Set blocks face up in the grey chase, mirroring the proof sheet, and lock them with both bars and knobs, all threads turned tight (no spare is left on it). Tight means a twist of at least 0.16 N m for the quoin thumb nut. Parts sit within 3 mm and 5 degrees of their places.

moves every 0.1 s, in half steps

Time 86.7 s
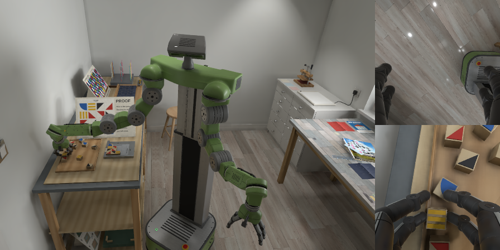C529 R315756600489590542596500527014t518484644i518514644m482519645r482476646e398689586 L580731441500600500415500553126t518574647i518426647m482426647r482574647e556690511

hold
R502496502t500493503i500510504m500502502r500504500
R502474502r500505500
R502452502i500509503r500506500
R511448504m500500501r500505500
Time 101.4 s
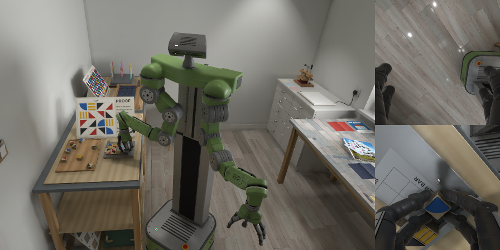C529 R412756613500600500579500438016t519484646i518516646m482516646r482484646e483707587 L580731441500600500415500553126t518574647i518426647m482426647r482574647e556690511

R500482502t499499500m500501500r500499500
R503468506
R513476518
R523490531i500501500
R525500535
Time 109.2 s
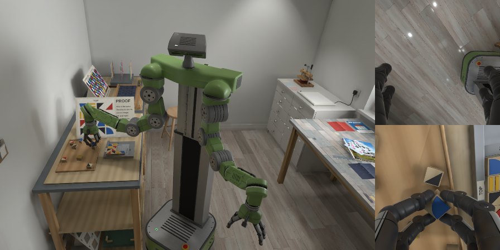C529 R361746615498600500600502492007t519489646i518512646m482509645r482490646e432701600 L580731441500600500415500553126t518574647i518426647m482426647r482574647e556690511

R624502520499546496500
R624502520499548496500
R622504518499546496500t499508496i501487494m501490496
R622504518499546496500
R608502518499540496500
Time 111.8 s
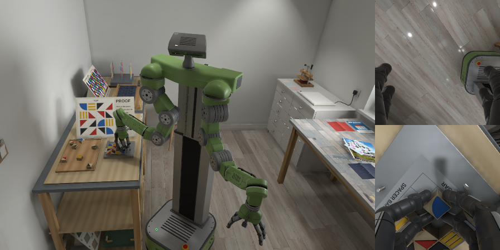C529 R405756621500600500579500438015t519484645i518515646m482513646r482487645e473709589 L580731441500600500415500553126t518574647i518426647m482426647r482574647e556690511

R500474502
R505470509m500501500r500499501
R517482522t500499501i500501501m500503500r500498501
R525494531t500498501m500503500r500497501
R528502536i500501501
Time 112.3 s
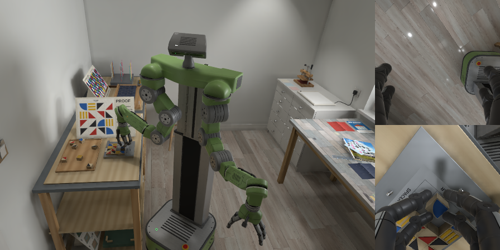C529 R409751625500600500579500438016t519485646i518516646m482515646r482485646e473706588 L580731441500600500415500553126t518574647i518426647m482426647r482574647e556690511

R521512529t499498500m500502500
R508524515
R496526499
R485514484
R480504475
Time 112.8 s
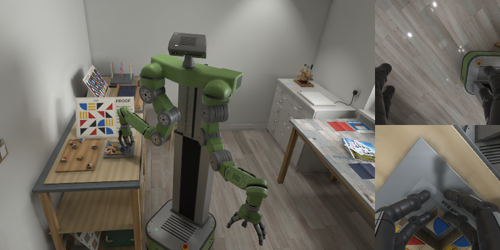C529 R410756627500600500579500438018t518483646i518517646m482517646r482484646e473708587 L580731441500600500415500553126t518574647i518426647m482426647r482574647e556690511

R478500473
R478500475
R480500477
R485500482
hold
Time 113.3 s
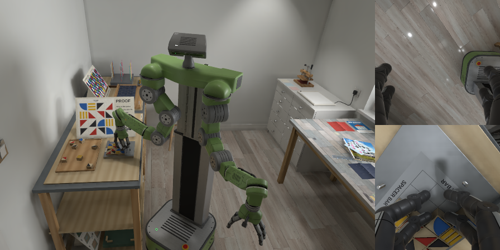C529 R405756620500600500579500438018t518483646i518517646m482517646r482484646e473709589 L580731441500600500415500553126t518574647i518426647m482426647r482574647e556690511

R498500500
hold
hold
R503492506
R506482511t500498500i500502500m500502500r500497500
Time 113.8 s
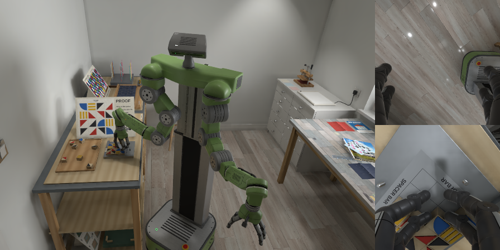C529 R405755620500600500579500438018t518483646i518517646m482517646r482483646e473708589 L580731441500600500415500553126t518574647i518426647m482426647r482574647e556690511

R495472509500502500500
R479468505500506500500i500502500r500498500
R450478505500514500500
R422488505500522500500
R400494507500528500500
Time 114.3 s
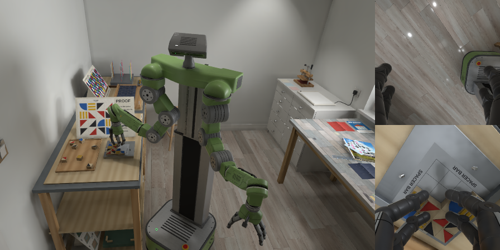C529 R395749622500600500572500430022t518481646i518519647m482519646r482481647e463707594 L580731441500600500415500553126t518574647i518426647m482426647r482574647e556690511

R388494508500530500500
R384494507500532500500
R388492507500532502500
R400492507500528502500
R418492506500524502500
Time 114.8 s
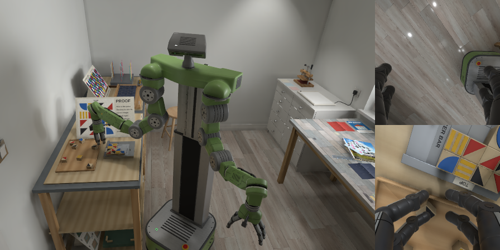C529 R365747623502600500549499413022t518481646i518519647m482519646r482481647e435706602 L580731441500600500415500553126t518574647i518426647m482426647r482574647e556690511

R444494504501516504500
R468496505499510504500
R488498504
R498498502500502502500
hold
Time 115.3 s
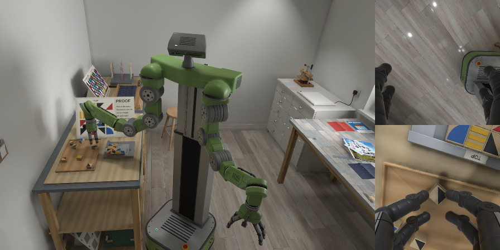C529 R356747624500600500541500409022t518481646i518519647m482519646r482481647e427705604 L580731441500600500415500553126t518574647i518426647m482426647r482574647e556690511

hold
hold
hold
hold
R504500501
hold
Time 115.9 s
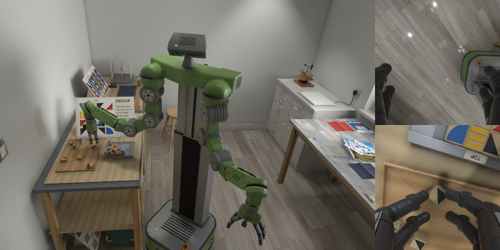C529 R356747623500600500541500409022t518481646i518519647m482519646r482481647e428705604 L580731441500600500415500553126t518574647i518426647m482426647r482574647e556690511

R502498502
hold
hold
R500514502
R500528502
R502534502
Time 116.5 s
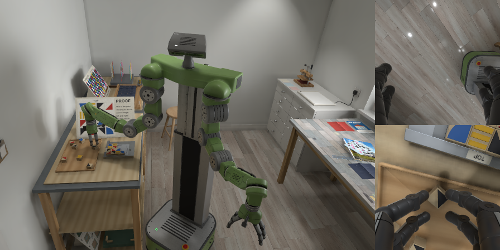C529 R356751624500600500541500409022t518481646i518519647m482519646r482481647e428706604 L580731441500600500415500553126t518574647i518426647m482426647r482574647e556690511

R502534500
R502532500
R500526502t500502500i500497500m500498500r500503500
R500514502t500504500i500495500m500496500r500505500
Rt500504500m500496500
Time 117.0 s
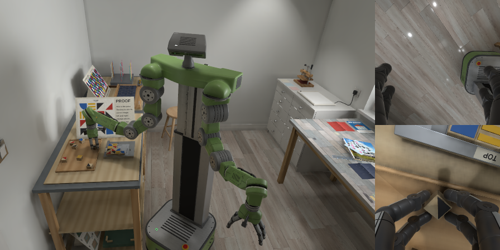C529 R356758623500600500541500409016t518484646i518516647m482517646r482484647e429709604 L580731441500600500415500553126t518574647i518426647m482426647r482574647e556690511

Rt500504500i500495500m500496500r500505500
Rt500504500i500495500m500496500r500505500
Rt500504500i500495500m500496500r500505500
Rt500502500i500499500m500496500r500501500
Ri500496498m500497499r500504498
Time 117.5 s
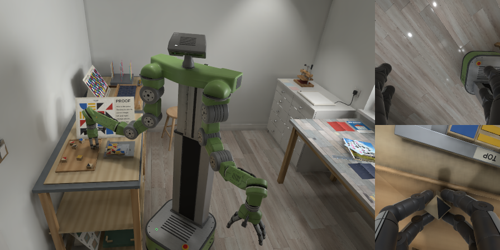C529 R356757623500600500541500409009t518487647i518512647m482513647r482488647e429709604 L580731441500600500415500553126t518574647i518426647m482426647r482574647e556690511

R502500502t500505498i500490496m500492497r500509496
Rt500509496i500485493m500487494r500515493
R502496502t500510496m500486494r500515494
R502476502t500509496
R502456502m500489495r500512495
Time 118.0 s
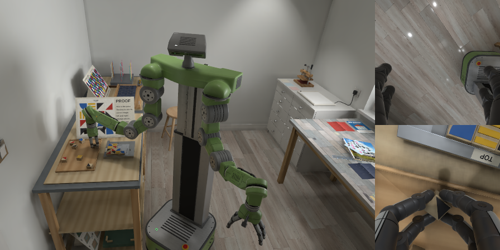C529 R356754624500600500541500409006t519489646i518510646m482510645r482490646e429708604 L580731441500600500415500553126t518574647i518426647m482426647r482574647e556690511

R508450501500498500500i500486494
R520456501500494500500r500513494
R547474505500486498500
R576490505500478498500
R600498505500472500500
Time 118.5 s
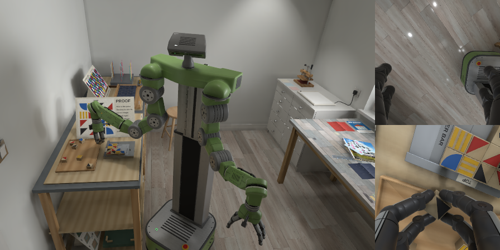C529 R369746624499600500552500415006t519489646i518510646m482511646r482490646e437706602 L580731441500600500415500553126t518574647i518426647m482426647r482574647e556690511

R612500508500470500500
R618502507500468498500
R616502505499468496500
R602502505499470496500
R586502505500474498500
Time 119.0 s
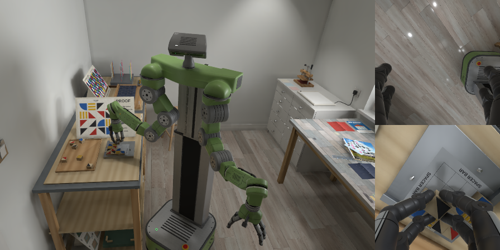C529 R398746626499600500574501433006t519489646i518510646m482511646r482490646e463706594 L580731441500600500415500553126t518574647i518426647m482426647r482574647e556690511

R559504505500482498500
R535504503500490498500
R516502502
hold
R500502502500500498500
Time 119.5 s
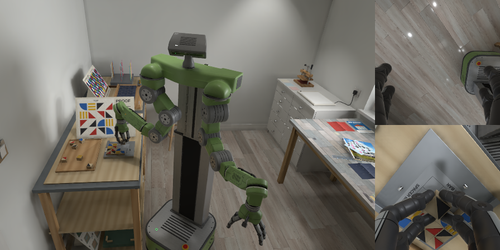C529 R405747626500600500579500438006t519489646i518510646m482511646r482490646e470705590 L580731441500600500415500553126t518574647i518426647m482426647r482574647e556690511

hold
R500502502
R500518502
R500538502
R500544502
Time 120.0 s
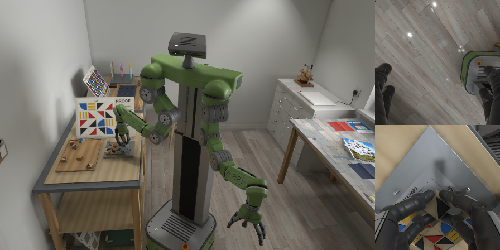C529 R405752626500600500579500438006t519489646i518510646m482511646r482490646e470707590 L580731441500600500415500553126t518574647i518426647m482426647r482574647e556690511

R500538502t499507497i501490496m501492497r501509496
R500522502t500502499i500496499m500497499r500503499
Rt500499500i500501500m500501500r500499500
Rt500499500i500501500m500501500r500499500
R500500502t500498500i500502500m500502500r500499500
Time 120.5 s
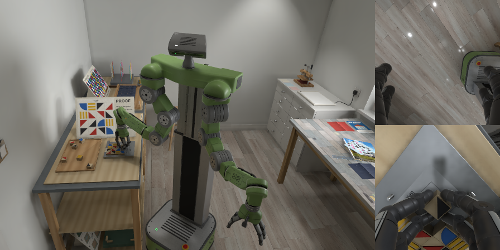C529 R405756626500600500579500438010t519487646i518512647m482512646r482488646e471709589 L580731441500600500415500553126t518574647i518426647m482426647r482574647e556690511

Rt500498500m500502500r500498500
Rt500497500i500502500m500503500
Ri500502499r500498499
Rt500499500m500501500
hold
R500498500i500502500r500498500
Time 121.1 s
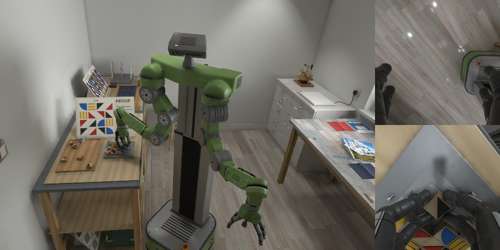C529 R405756626500600500579500438015t519484646i518515646m482515646r482485646e471709589 L580731441500600500415500553126t518574647i518426647m482426647r482574647e556690511

R500482502t500499500m500501500r500498501
R503468506
R513474518
R525490533m500501500
R528502536
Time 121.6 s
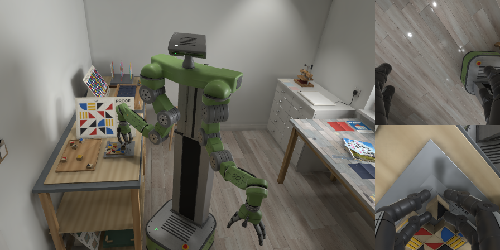C529 R409751631500600500579500438018t519483646i518516646m482516646r482483646e470707589 L580731441500600500415500553126t518574647i518426647m482426647r482574647e556690511

R522512529
R508522515
R494524499
R480516487
R473504480
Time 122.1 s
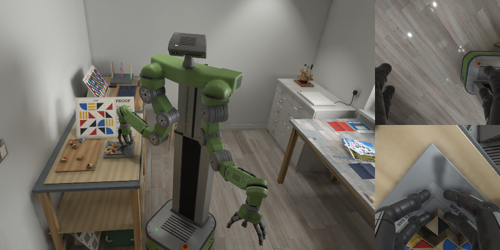C529 R408756631500600500579500438018t519483646i518517646m482517646r482483646e470708588 L580731441500600500415500553126t518574647i518426647m482426647r482574647e556690511

R472500478
R473500480
R484500488
hold
hold
